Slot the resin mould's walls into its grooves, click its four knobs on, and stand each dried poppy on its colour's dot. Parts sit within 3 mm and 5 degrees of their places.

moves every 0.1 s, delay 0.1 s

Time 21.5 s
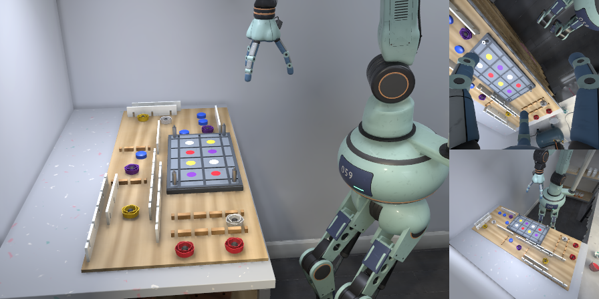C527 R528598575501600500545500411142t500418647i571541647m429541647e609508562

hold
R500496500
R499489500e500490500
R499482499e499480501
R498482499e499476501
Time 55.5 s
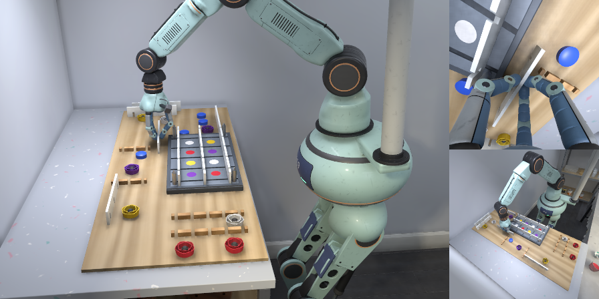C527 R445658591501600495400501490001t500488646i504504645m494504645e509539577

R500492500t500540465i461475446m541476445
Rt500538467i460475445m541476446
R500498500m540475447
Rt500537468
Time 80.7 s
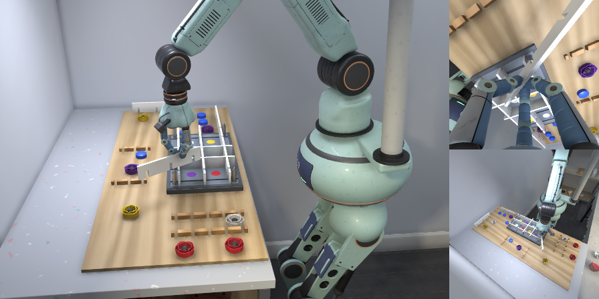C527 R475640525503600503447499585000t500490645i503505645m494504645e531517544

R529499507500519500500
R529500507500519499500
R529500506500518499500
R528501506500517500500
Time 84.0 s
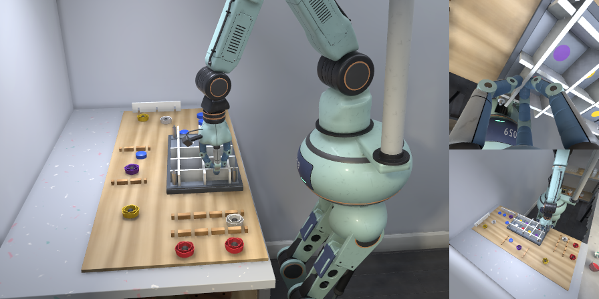C527 R494655530503600503487498599000t500490645i503505645m494505645e533516544

Rt500499500i501500500m499500500
Rt500497500i502501500m498501500
Rt500495500i504502500m496502500
Rt500492500i509504500m493503500
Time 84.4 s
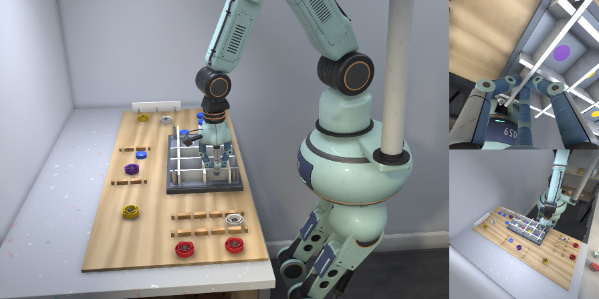C527 R494655530503600503487498599007t500486646i506507646m491506645e532516544

Rt500492500i511504500m493503501
Rt500498500i509502500
Rt500501501i507501501m497501501
Ri506501502
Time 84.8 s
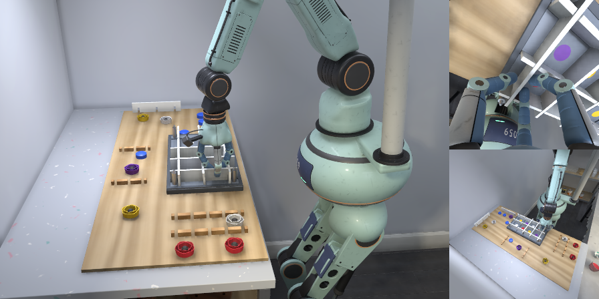C527 R495655530503600503487498599019t500480646i513509645m485509646e533516544

Ri506501502
Ri507501502
hold
Ri507501502
R499500501i507501502
R499498502t500499500i508502502m498501500
R499486503i508502502
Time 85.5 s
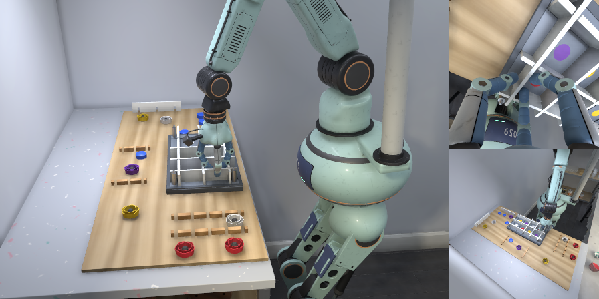C527 R495654530502600503487498599022t500481647i517509646m484509646e533516544

R499474506500498499500
R500476521500492499500i499500500
R500485538500485500500i495500499
R499493547500482500500i495499499
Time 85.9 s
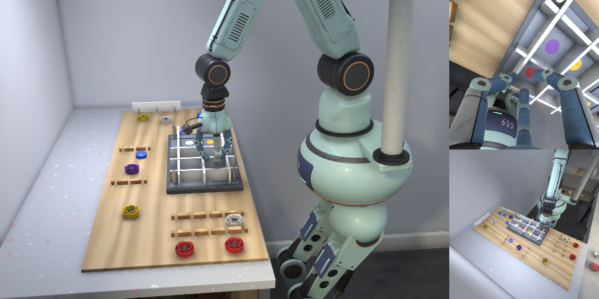C527 R494646536503600503479498598027t500480647i522511648m483510646e540511550

R499497548501482499500
R500499547501482499500
R500500547501481500500
R499501548501481500500
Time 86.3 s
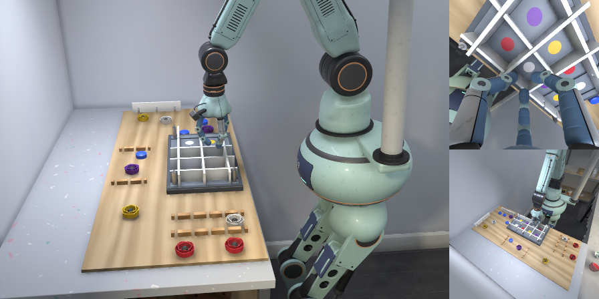C527 R494645557503600503453499588024t500480647i518510647m482510646e541509558

R499500548501482500500
R499500548501482500500
R499500548501481499500
R499501547501481499500
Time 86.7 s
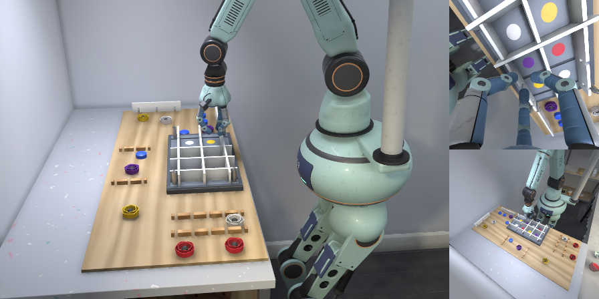C527 R494645578502600503431499572024t500480647i518510647m482510646e541510566

R500500548501481500500
R499500548501481500500
R500500547501482499500
R499500547501482499500
